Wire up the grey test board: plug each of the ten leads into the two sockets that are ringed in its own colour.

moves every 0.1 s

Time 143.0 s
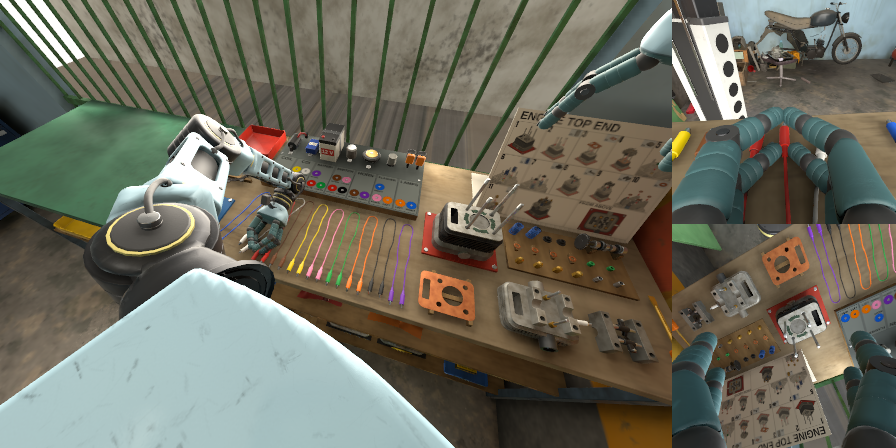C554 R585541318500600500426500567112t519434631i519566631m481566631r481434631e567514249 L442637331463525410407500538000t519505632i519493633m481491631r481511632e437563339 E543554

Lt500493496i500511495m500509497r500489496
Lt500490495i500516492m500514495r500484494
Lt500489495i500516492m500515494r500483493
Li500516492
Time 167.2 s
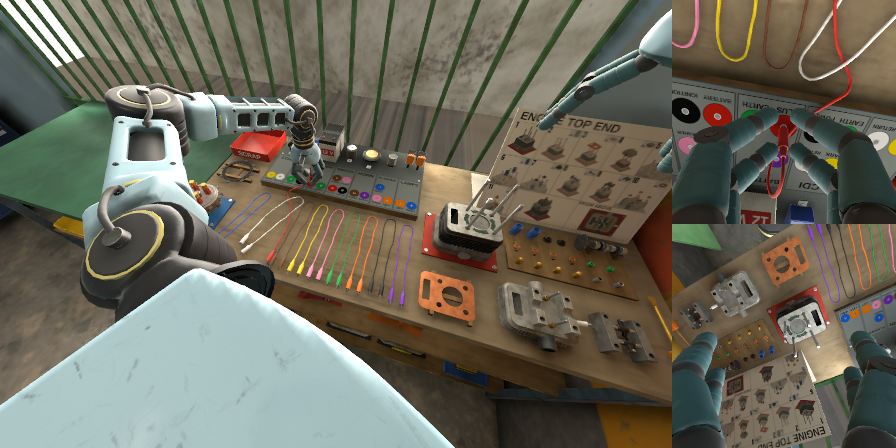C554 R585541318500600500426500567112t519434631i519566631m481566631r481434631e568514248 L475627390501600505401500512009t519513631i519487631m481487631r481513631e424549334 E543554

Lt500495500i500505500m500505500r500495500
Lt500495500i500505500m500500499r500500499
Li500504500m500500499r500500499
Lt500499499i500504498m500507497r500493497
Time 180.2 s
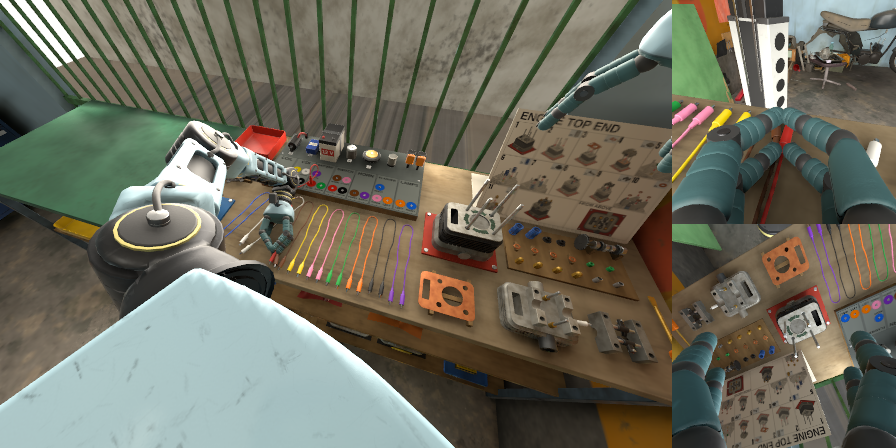C554 R585541318500600500426500567112t519434631i519566631m481566631r481434631e568514248 L454637331494525403400501507000t519505631i519494632m481490632r481507631e435566337 E543554

Lt500506499i500496498m500499498r500504499
Lt500508500i500493499m500497499r500506500
Li500494500m500496500r500505500
hold
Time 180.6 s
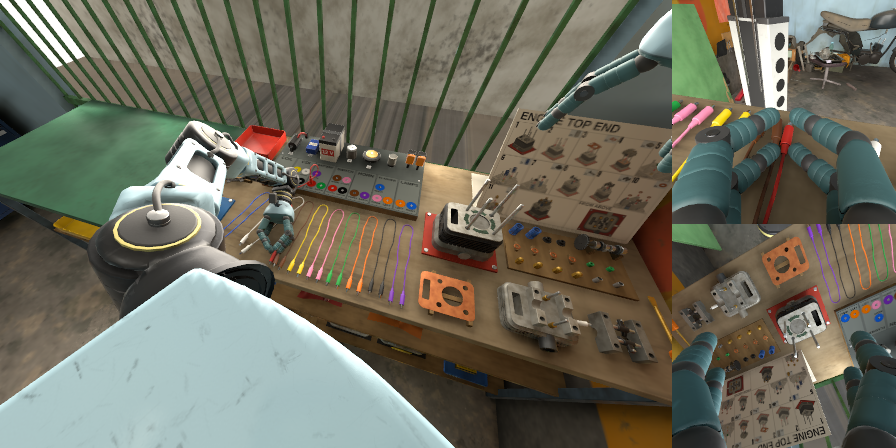C554 R585541318500600500426500567112t519434631i519566631m481566631r481434631e568514248 L454637331494525403400501507008t519513631i519488631m481488631r481513631e435566337 E543554

Lt500501500r500501500
Lm500497500
hold
Lm500497501
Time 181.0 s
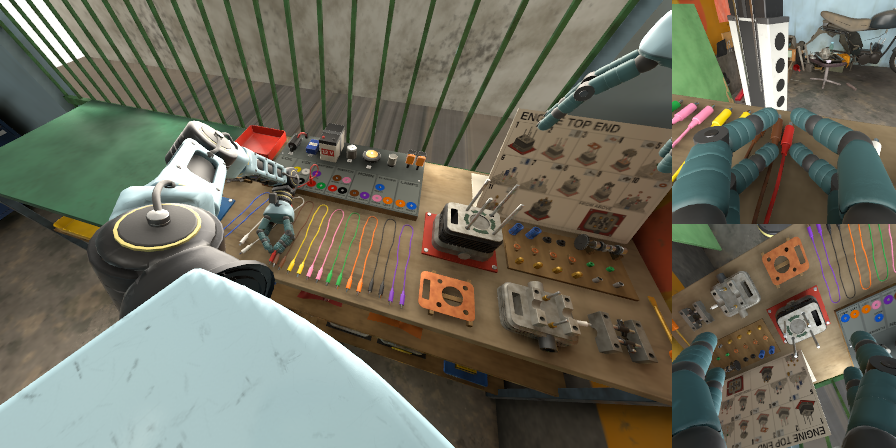C554 R585541318500600500426500567112t519434631i519566631m481566631r481434631e568514248 L454637331494525403400501507010t519513631i519487631m481487630r481513631e435566337 E543554

hold
hold
hold
L499496497
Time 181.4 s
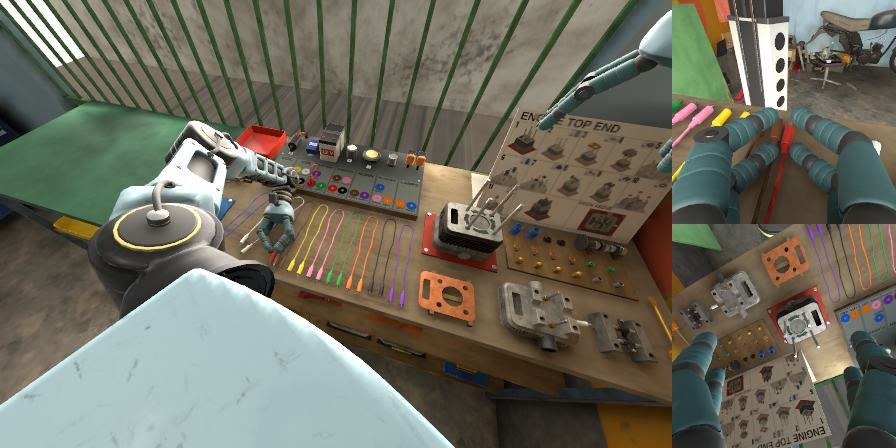C554 R585541318500600500426500567112t519434631i519566631m481566631r481434631e568514248 L454637331494525403400501507010t519513631i519487631m481487631r481513631e435566337 E543554

L498491497502500500500
L499483499508502500500
L500477501514504499500
L501474503519506498500m500501500
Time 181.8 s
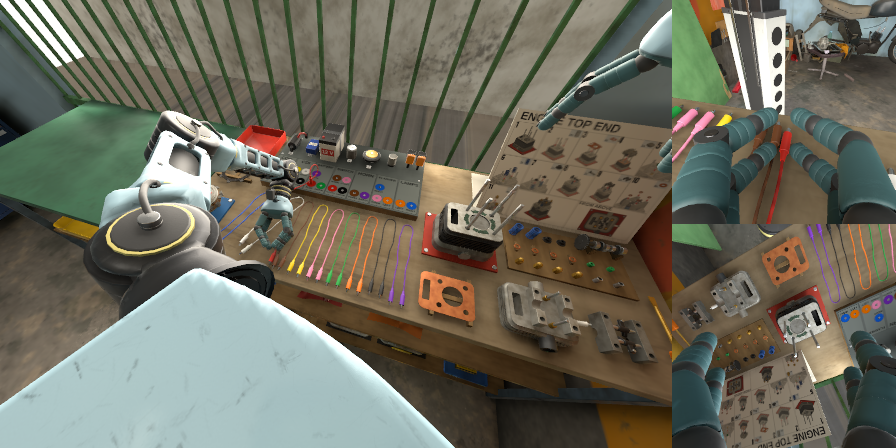C554 R585541318500600500426500567112t519434631i519566631m481566631r481434631e568514248 L453631331491535407400500509010t519513631i519487631m481485631r481513631e429560336 E543554

L501474503520506498500
L502477503519506498500m500502500
L502481503515505498500
L501487502510503498500
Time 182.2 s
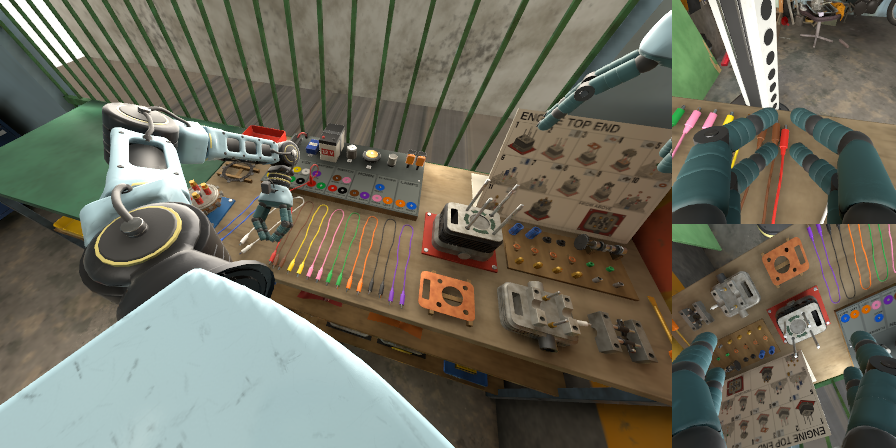C554 R585541318500600500426500567112t519434631i519566631m481566631r481434631e568514248 L454625333486554417401500516010t519513631i519487631m481487631r481513631e418554331 E543554

hold
L500498499501500500500
L500499498
hold
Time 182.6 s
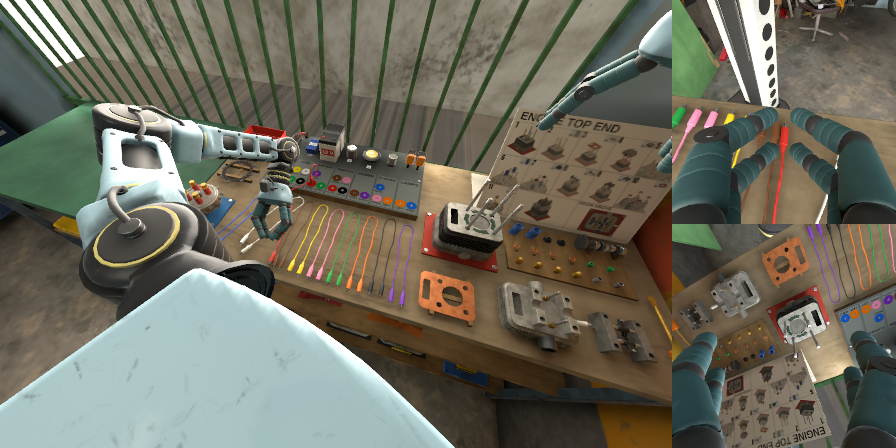C554 R585541318500600500426500567112t519434631i519566631m481566631r481434631e568514248 L454624333486556418401500516010t519513631i519487631m481487631r481513631e417553330 E543554

hold
hold
L500515494493497501500
L500529490486494502500
L499536490479494503500
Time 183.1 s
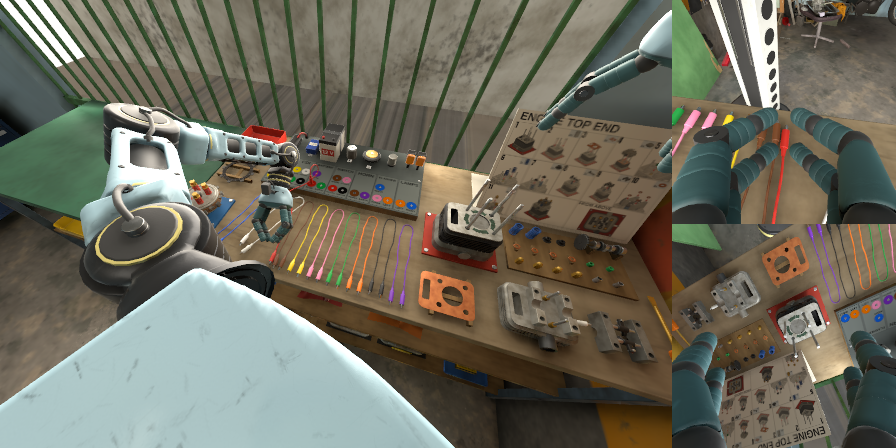C554 R586541318500600500426500567112t519434631i519566631m481566631r481434631e568514249 L454628332488550414401500514010t519513631i519487631m481487631r481513631e420555332 E543554

L499531493478496503500
L499522495482499502500
L499515496487500501500
L500508496493500501500
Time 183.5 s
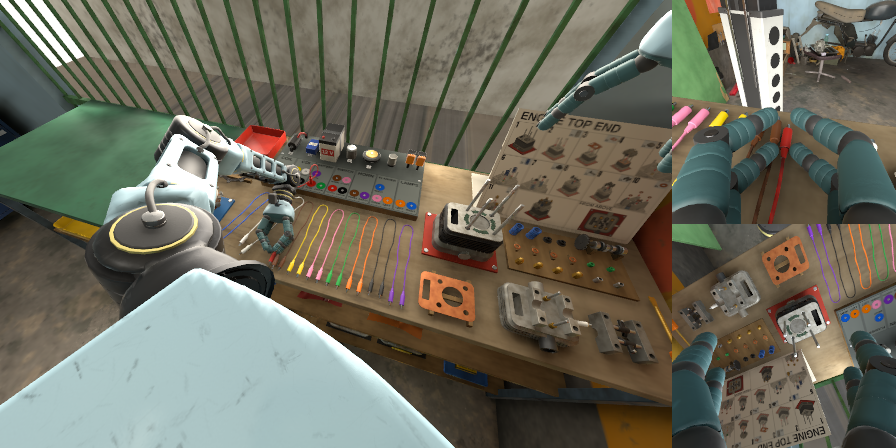C554 R585541318500600500426500567112t519434631i519566631m481566631r481434631e568514248 L453636329490529405401500511010t519513631i519487631m481487631r481513631e433563337 E543554

L500503497
Lm500499500
Lt500495500i500505500m500499500r500495500
hold
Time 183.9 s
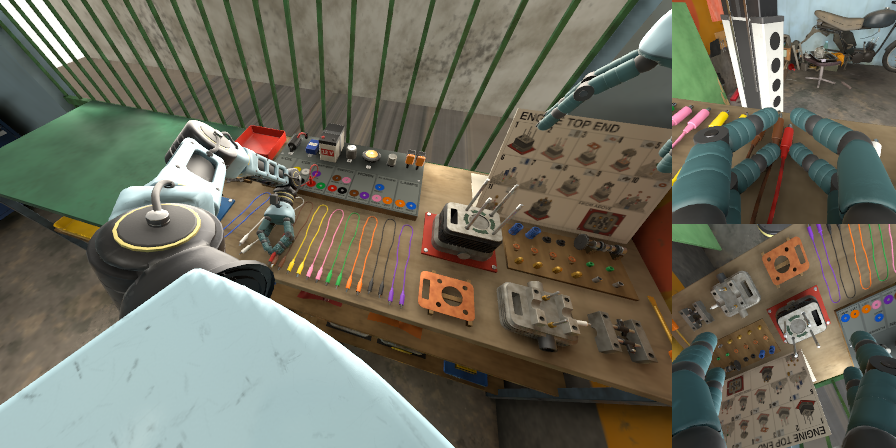C554 R585541318500600500426500567112t519434631i519566631m481566631r481434631e567514248 L454637330490526404401500510009t519513631i519487631m481489630r481513631e435565337 E543554

Lt500495500i500505500m500498501r500495500
Lt500495500i500505500r500501500
Lt500495500i500505500m500498501r500501500
Lt500495500i500506500
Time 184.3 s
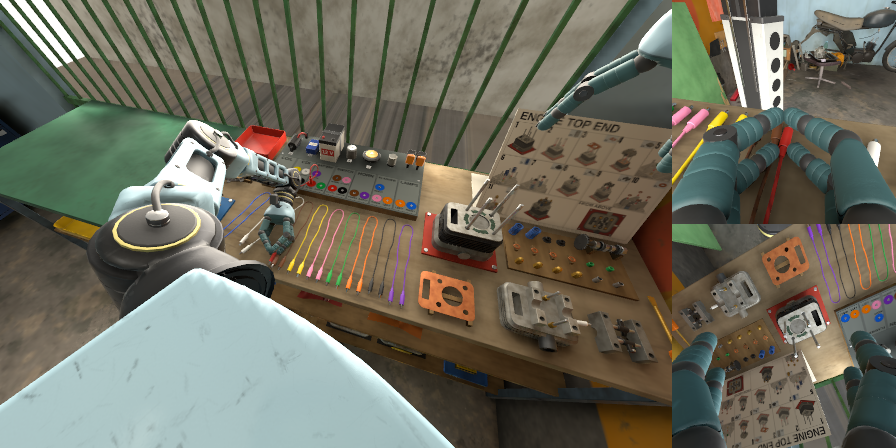C554 R585541318500600500426500567112t519434631i519566631m481566631r481434631e567514248 L454637330490526404401500510000t519506632i519493632m481488630r481511631e435565337 E543554

Lt500494500i500507500
L499503498t500496498i500506497m500501500r500495498
Lt500492496i500512494m500508498r500489496
Lt500489494i500517491m500513496r500485494
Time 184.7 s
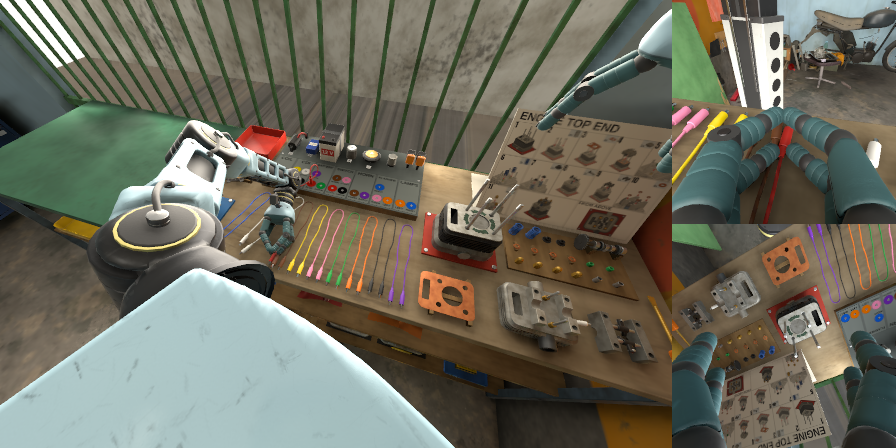C554 R585541318500600500426500567112t519434631i519566631m481566631r481434631e567514249 L454637330490526404401500510000t519505632i519493633m481488630r481509631e435565337 E543554

L499503498i500517491m500513495r500486494
Lt500489495m500513495
hold
hold
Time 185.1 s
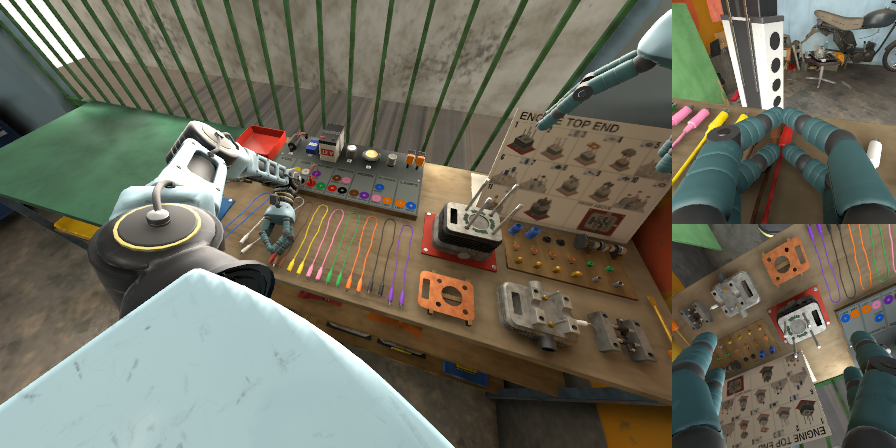C554 R585542318500600500426500567112t519434631i519566631m481566631r481434631e567514249 L454637330490526404401501510000t519504632i519494632m481489630r481506630e435566338 E543554

L499495497t500490496i500515493m500511496r500490496
L500486499502500501500t500491496i500514493m500510496r500491496
L506470506508501500500i500513494m500509497r500492497
L514457516517502498500t500492496r500495498
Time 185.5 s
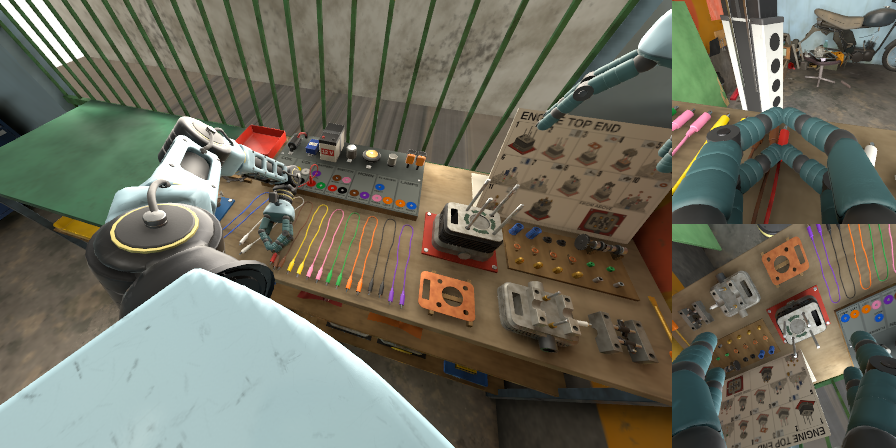C554 R585541318500600500426500567112t519434631i519566631m481566631r481434631e567514248 L454633330490528405401500511000t519505632i519494632m481493629r481503629e432562336 E543554

L523453526526503496500i500513494m500504498
L528458532533504496500i500512494
L531464537536504495500t500494497i500511495m500505498r500496498
L532469538537504494500t500497498i500507497m500502500r500499500
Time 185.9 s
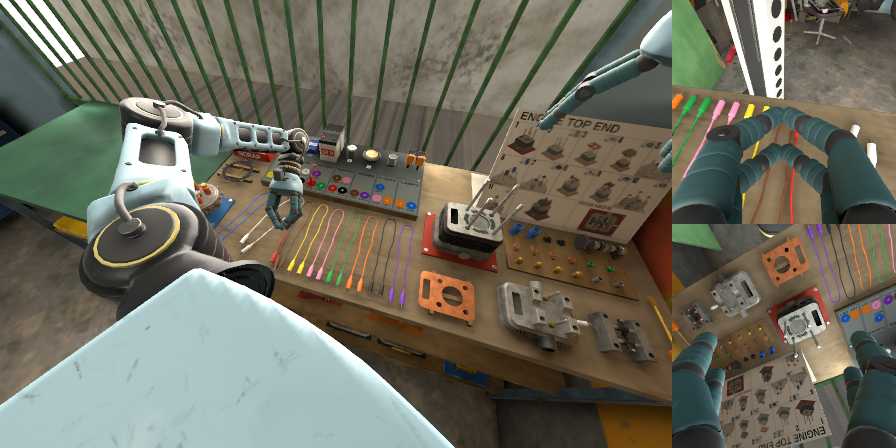C554 R586541318500600500426500567112t519434631i519566631m481566631r481434631e568514248 L462620341488559420401500515000t519505632i519493632m481492630r481504629e423553334 E543554

L532473539537504493500
L532477538537504493500i500506496m500502499
L532482538537504493500t500497498
L531486539538504492500e499491498
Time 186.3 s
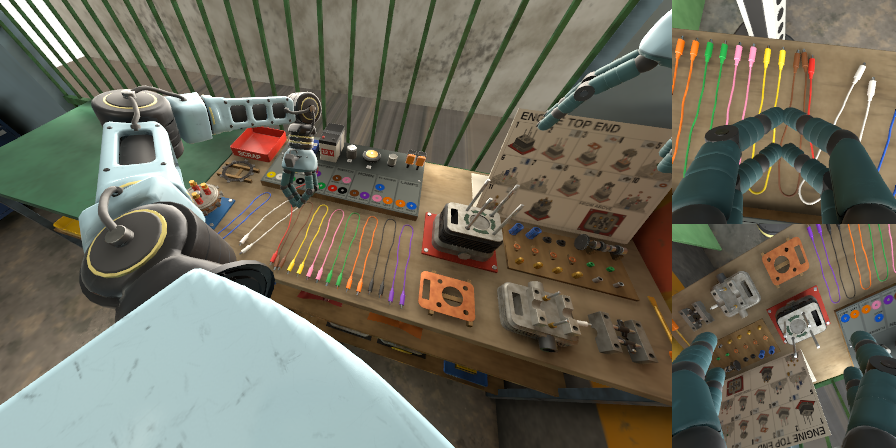C554 R585541318500600500426500567112t519434631i519566631m481566631r481434631e568514248 L473613355490588453402500520000t519505631i519493632m481491630r481505630e421549332 E543554

L531491540538505491500i500506497r500498499e499492498
L531494540538505491500
L531498540537505490500
L530501540536504490500t500498498
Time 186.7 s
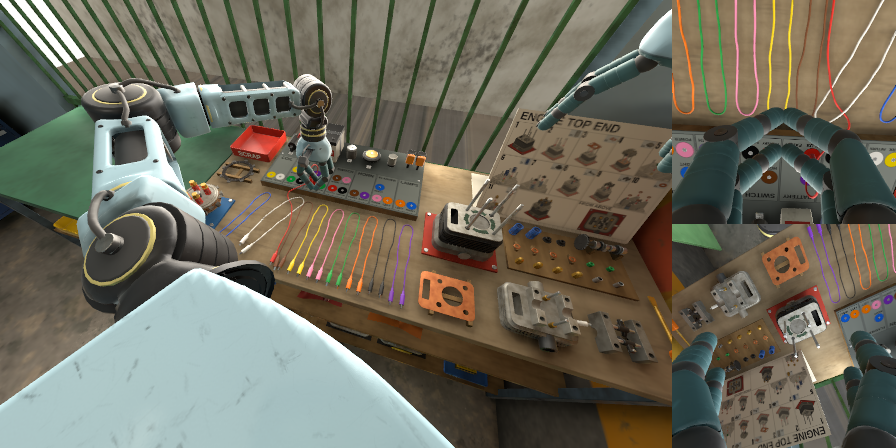C554 R585541318500600500426500567112t519434631i519566631m481566631r481434631e568514248 L484611370498600495403500525000t519506631i519493631m481491630r481505630e420547332 E543554

L527502536532504490500
L522503529527503492500t500498499i500505498
L514502518517502495500
L506502508509501497500
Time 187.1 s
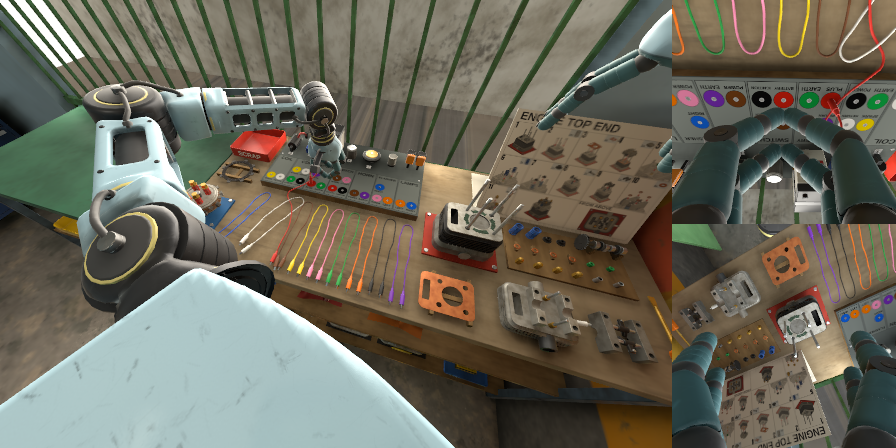C554 R585541318500600500426500567112t519434631i519566631m481566631r481434631e567514248 L492611382508596527404500529000t519506631i519494631m481491630r481505630e420547332 E543554

hold
hold
hold
Li500504498
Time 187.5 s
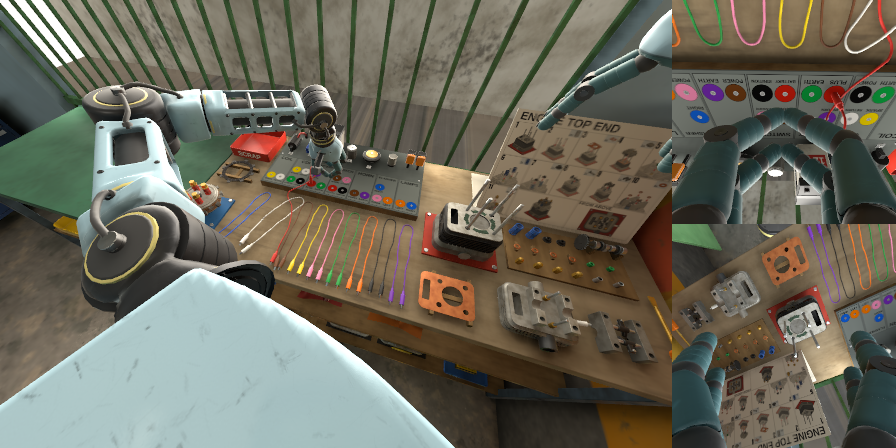C554 R585541318500600500426500567112t519434631i519566631m481566631r481434631e568514248 L492612383509595529404500529000t519506631i519494631m481491630r481505630e420547332 E543554

hold
L494500489494500502500t500499499i500503498r500499499
L482500473482500506500t500503500i500498499m500499500r500503500
L471501457471499509500t500508500i500492500m500497501r500507501
L464503449465499511500t500509500i500491500m500496501r500507501
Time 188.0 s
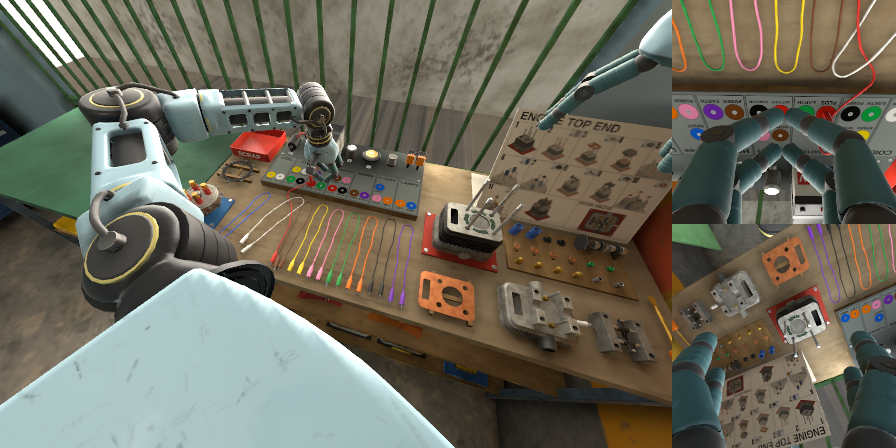C554 R585541318500600500426500567112t519434631i519566631m481566631r481434631e567514248 L488612376504599514404500529002t519510631i519491630m481490630r481507630e418548331 E543554

L462506446462499511500t500506501i500493501
L462508445461499511500t500502500i500497500
L462510446460499511500t500499500
L462513446460499512500i500501500
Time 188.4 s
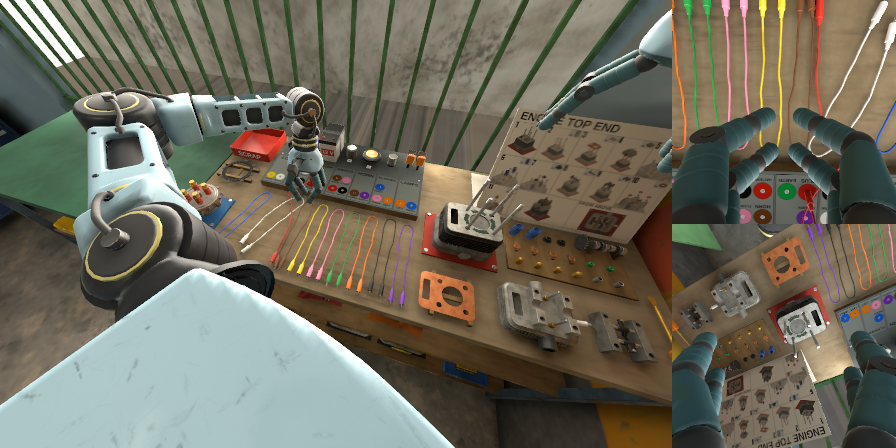C554 R585541318500600500426500567112t519434631i519566631m481566631r481434631e568514248 L477614360494597477404500527014t519515631i519485631m481487631r481512631e417549330 E543554

L461516447460499512500
L461519447461499511500
L464519451463499510500t500499500i500501500e506507505
L469518457468499509500e509505506
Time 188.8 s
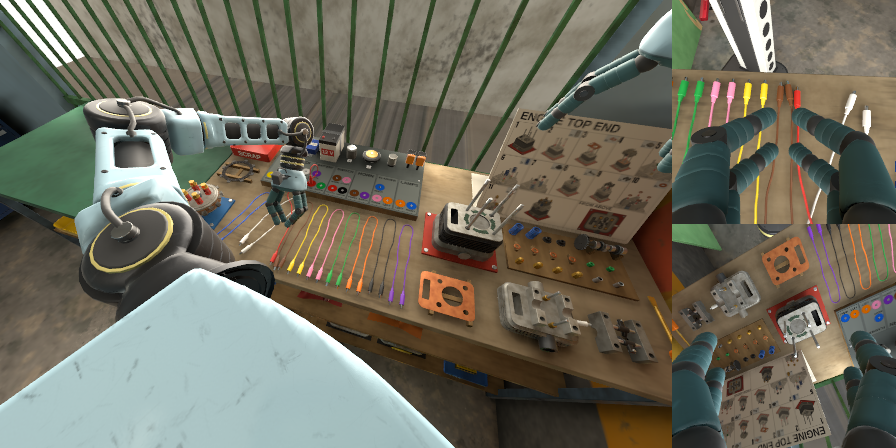C554 R585541318500600500426500567112t519434631i519566631m481566631r481434631e568514248 L463620341483576437403500526012t519514631i519486631m481487631r481512631e417551330 E543554

L478513469477499507500i500501500
L488507482487499504500
hold
hold
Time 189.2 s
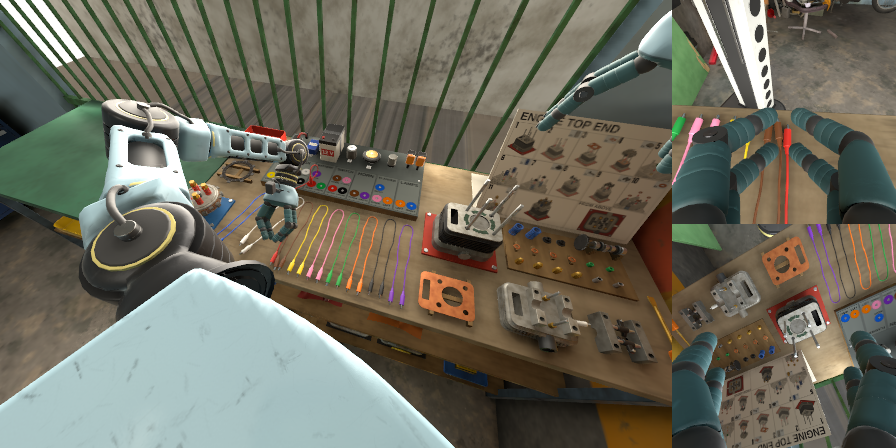C554 R585542318500600500426500567112t519434631i519566631m481566631r481434631e568514248 L456624331480556420403500525010t519513631i519487631m481487631r481512631e419553331 E543554

hold
hold
L498507497497498501500
L497515496493496502500
L496522495490494502500
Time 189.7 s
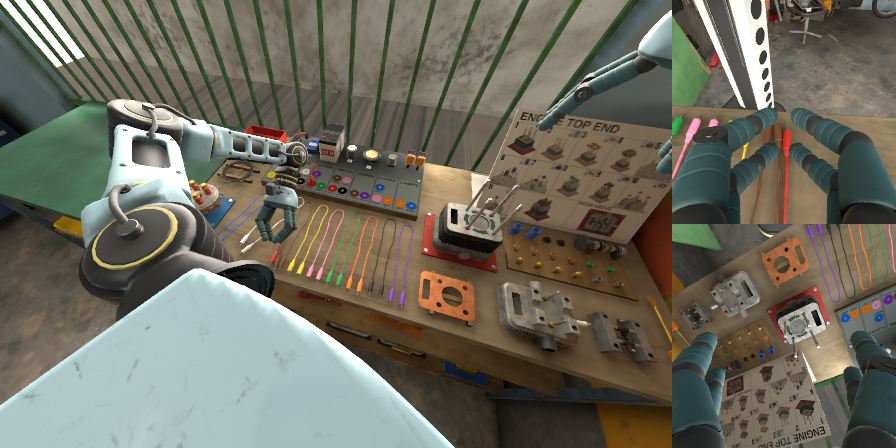C554 R585542318500600500426500567112t519434631i519566631m481566631r481434631e568514248 L456626331480553417403500523010t519513631i519487631m481487631r481512631e421553332 E543554

L496523495489494502500
L497524495486496503500
L497523495483498504500
L499520496483499503500
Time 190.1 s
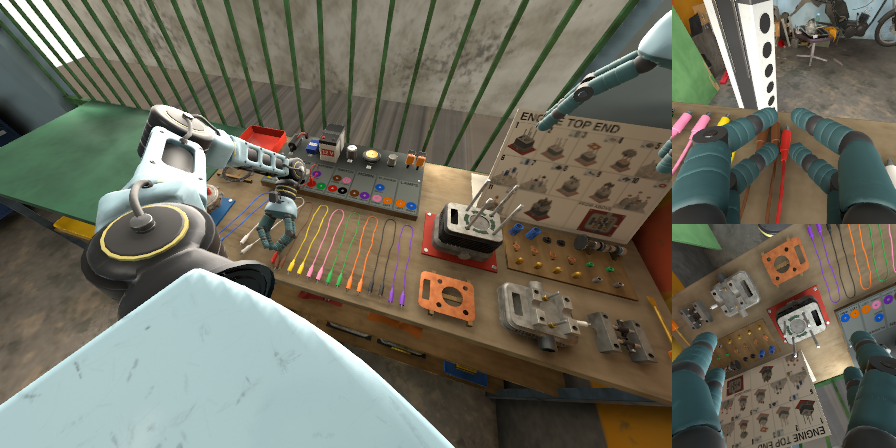C554 R585542318500600500426500567112t519434631i519566631m481566631r481434631e568514248 L455634330484538409402500518010t519513631i519487631m481487631r481512631e430559336 E543554

L500514497487500502500
L500508497492500501500
hold
hold
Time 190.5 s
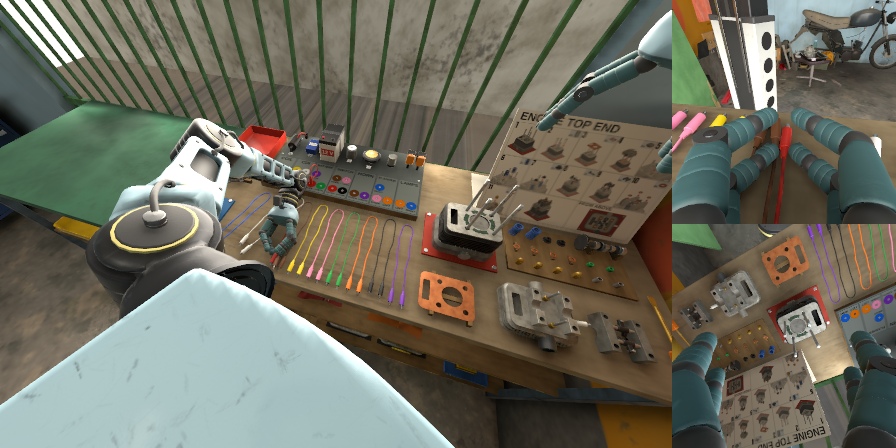C554 R585542318500600500426500567112t519434631i519566631m481566631r481434631e568513248 L455637329483526405402500517010t519513631i519487631m481488631r481512631e437565338 E543554

Lt500496500i500504500m500504500r500496500
hold
Lt500496500i500505500r500495500
Lt500496500i500505500m500499500r500501500
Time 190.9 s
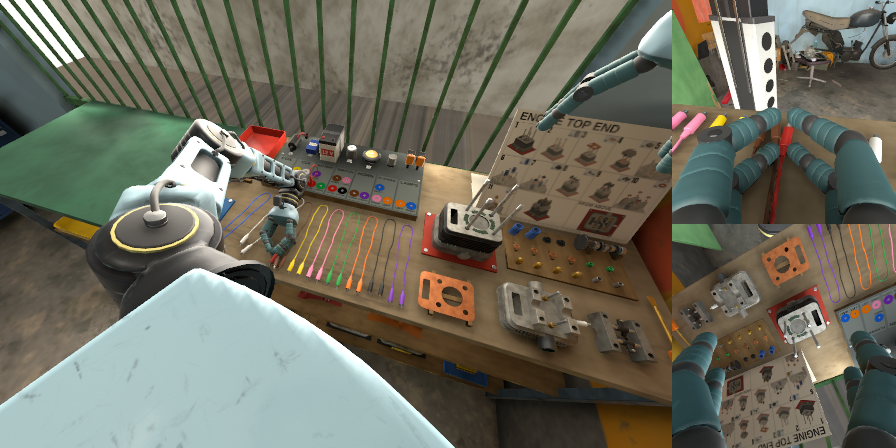C554 R585542318500600500426500567112t519434631i519566631m481566631r481434631e568514248 L455637329483526405402501517003t519510631i519490631m481489631r481511631e437565338 E543554

Lt500496500i500505500
Lt500496500i500505500
Lt500495500i500505500
L500501498t500495500i500506500
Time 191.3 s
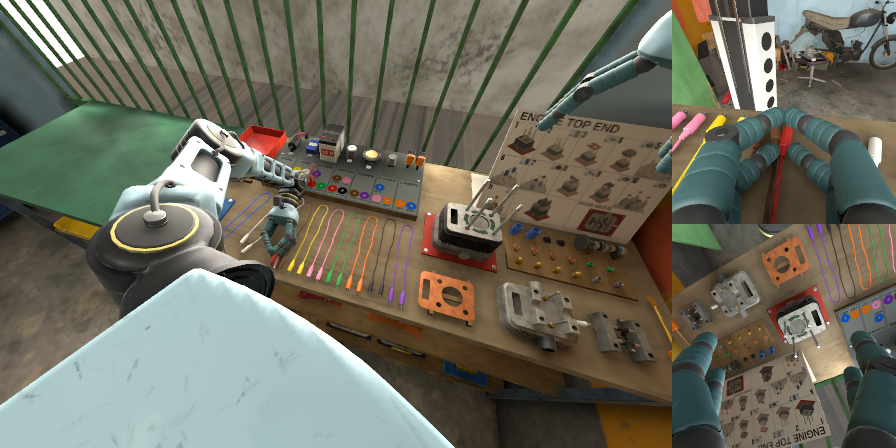C554 R585542318500600500426500567112t519434631i519566631m481566631r481434631e568514248 L455637329483526405402500518000t519506632i519493632m481488631r481511631e437565338 E543554

L500502498t500494499i500507499
Lt500495498i500508497m500504499r500494499
Lt500492496i500513493m500509497r500490496
hold
